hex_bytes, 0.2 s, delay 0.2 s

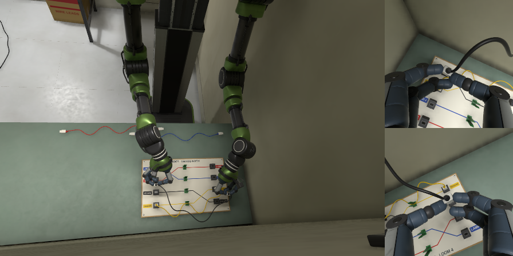R 22 978 182, -10 81 -57, -96 6 26, 6, tips 0 -12 131, 12 14 132, -12 7 129. L 332 979 151, 18 82 -55, -91 -6 -40, 0, tips 0 9 129, 12 -16 133, -12 0 129. Base. Camera 1162, 16 89 42, 98 -18 0

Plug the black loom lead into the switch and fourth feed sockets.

7D98828007987F067DFFF8008008008008008008008008007AA78C7EB86E81A9BFFFF800800800800800800800800800800800800
